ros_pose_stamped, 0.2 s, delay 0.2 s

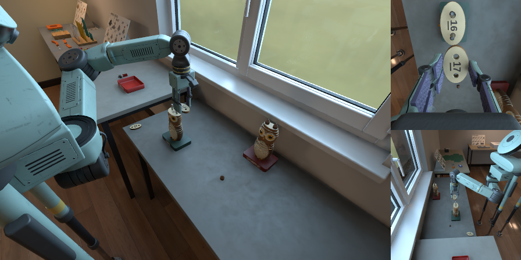R 646 55 245, 0 -1 -100, 99 -15 0, 42. Base. Camera 186 -438 697, 55 51 -66, 68 -73 1
pose: {position: {x: 0.6460, y: 0.0548, z: 0.2453}, orientation: {x: 0.759, y: 0.651, z: -0.004, w: 0.002}}
gripper: {position: 0.0425}
base: {forward: 0.0000, left: 0.0000, turn_left: 0.000}

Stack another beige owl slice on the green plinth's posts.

pose: {position: {x: 0.6504, y: 0.1180, z: 0.2417}, orientation: {x: 0.762, y: 0.648, z: -0.004, w: 0.002}}
gripper: {position: 0.0329}
base: {forward: 0.0000, left: 0.0002, turn_left: 0.000}
